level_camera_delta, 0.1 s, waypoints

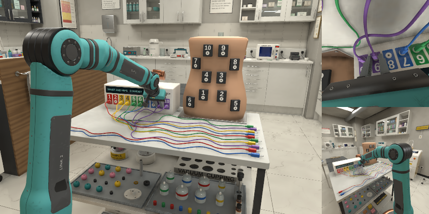R -10 350 1284, 21 72 67, -95 0 31, 20. Camera 411, 0 27 96, 100 0 0

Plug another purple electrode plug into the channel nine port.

R499500495502500500500
